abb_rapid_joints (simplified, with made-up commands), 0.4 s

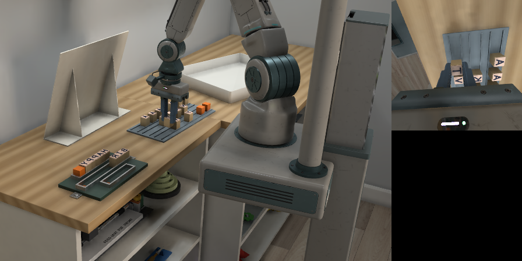R joints 41 32 18 131 -28 20 -78, 400 -159 857, 1 0 -100, 98 -20 1, 21. Torso joints 543. Base. Camera -176 1294 1505, 29 -87 -40, -94 -34 5
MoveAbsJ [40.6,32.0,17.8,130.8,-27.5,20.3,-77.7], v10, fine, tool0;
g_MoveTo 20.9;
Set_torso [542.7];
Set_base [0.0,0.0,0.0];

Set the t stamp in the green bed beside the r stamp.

MoveAbsJ [32.0,24.6,23.5,132.9,-22.2,26.1,-69.6], v300, fine, tool0;
g_MoveTo 12.9;
